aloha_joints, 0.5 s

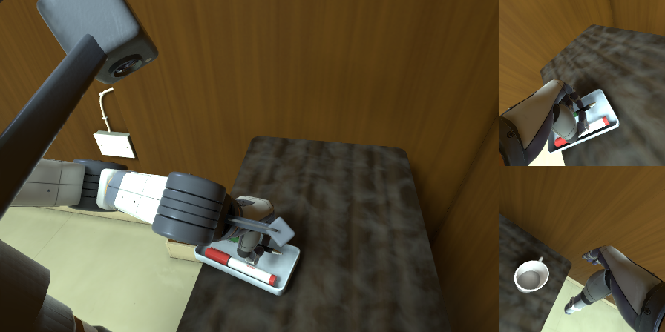R joints 104 1 -81 81 -114 95 -102, 562 113 1118, 0 0 -100, 100 0 0, 96, tips 15 -12 123, 21 106 124, 4 106 125, -13 107 122, -28 104 102. L joints 14 44 -11 119 11 -115 92, 471 418 863, 12 -3 -99, -22 -98 1, 0, tips 17 -35 106, 19 -55 108, 6 -45 65, -10 -42 57, -22 -41 52. Torso joints 662. Camera 544 109 1313, -20 74 -64, 97 22 -6
[0.250, 0.775, -0.191, 2.070, 0.190, -2.009, 1.599, 0.00, 0.017, -0.035, 0.106, 0.019, -0.055, 0.108, 0.006, -0.045, 0.065, -0.010, -0.042, 0.057, -0.022, -0.041, 0.052, 1.813, 0.015, -1.411, 1.421, -1.994, 1.652, -1.786, 1.00, 0.015, -0.012, 0.123, 0.021, 0.106, 0.124, 0.004, 0.106, 0.125, -0.013, 0.107, 0.122, -0.028, 0.104, 0.102, 0.662]

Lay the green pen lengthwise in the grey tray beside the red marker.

[0.214, 0.760, -0.202, 2.043, 0.162, -1.962, 1.620, 0.00, 0.018, -0.038, 0.105, 0.019, -0.051, 0.106, 0.006, -0.045, 0.065, -0.010, -0.042, 0.057, -0.021, -0.041, 0.052, 1.813, 0.015, -1.410, 1.422, -1.994, 1.652, -1.785, 1.00, 0.015, -0.012, 0.123, 0.021, 0.106, 0.124, 0.004, 0.106, 0.125, -0.013, 0.107, 0.122, -0.028, 0.104, 0.102, 0.662]
